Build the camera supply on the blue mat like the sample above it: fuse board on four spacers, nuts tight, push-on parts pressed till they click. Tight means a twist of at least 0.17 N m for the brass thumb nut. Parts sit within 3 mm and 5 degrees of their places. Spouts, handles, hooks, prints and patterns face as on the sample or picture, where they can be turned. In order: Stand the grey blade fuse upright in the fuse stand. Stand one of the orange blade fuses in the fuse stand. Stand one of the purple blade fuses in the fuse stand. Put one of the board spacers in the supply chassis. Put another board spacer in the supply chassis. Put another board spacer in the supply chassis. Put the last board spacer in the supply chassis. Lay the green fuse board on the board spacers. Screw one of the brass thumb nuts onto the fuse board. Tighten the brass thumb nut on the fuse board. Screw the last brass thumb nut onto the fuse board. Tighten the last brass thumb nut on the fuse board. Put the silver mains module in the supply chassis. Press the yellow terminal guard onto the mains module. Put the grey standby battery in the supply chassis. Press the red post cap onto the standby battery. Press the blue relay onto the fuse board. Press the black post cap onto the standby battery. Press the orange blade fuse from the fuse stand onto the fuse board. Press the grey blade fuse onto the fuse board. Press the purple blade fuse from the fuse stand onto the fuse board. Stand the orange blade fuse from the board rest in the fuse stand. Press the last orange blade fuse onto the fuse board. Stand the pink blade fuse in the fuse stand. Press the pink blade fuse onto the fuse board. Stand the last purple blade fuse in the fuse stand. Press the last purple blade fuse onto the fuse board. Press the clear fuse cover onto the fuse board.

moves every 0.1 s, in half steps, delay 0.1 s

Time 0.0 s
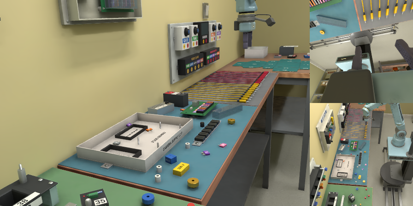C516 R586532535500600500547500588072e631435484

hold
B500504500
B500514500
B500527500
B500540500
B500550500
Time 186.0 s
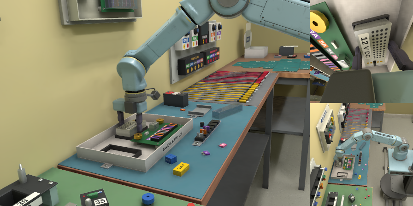C516 R482585466500600501412499547056e548490448

hold
R502498499
R504496498
R504486498
R501474497500502500500
R503464492500508500500
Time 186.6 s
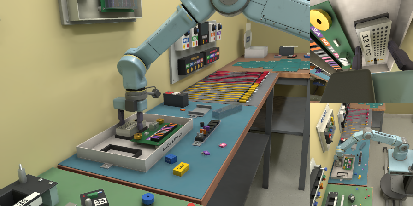C516 R482583466500600501412499547056e549489448

R506462482500516500495
R512468467500526500500
R517480454499534498500
R519490448499538498500
R519496448500538500500
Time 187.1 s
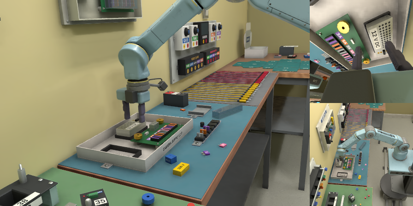C516 R485575458500600501425499566051e552480443

R521500446500538500500
R521502446500538500500
R521504448500538500500
R521502446500536500500
R521502446500536500500
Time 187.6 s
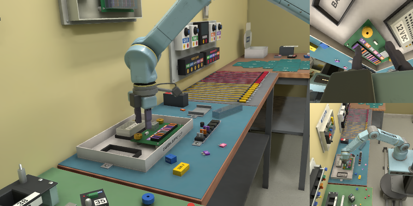C516 R491575443500600501454499589051e553474431

R521502446499538498500
R521504446499538498500
R521504446500538500500e506490448
R521502446500538500500e508490447
R521502446500538500500e509490450
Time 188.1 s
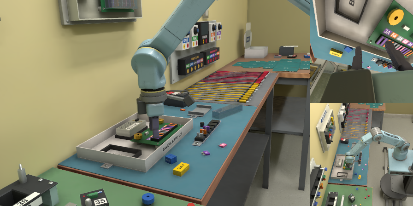C516 R496576428500600501488499599051e555470418

R519504448500536500500e510492452
R521504446500536500500
R521504446500538500500
R521504446499538498500
R519506447499538498500
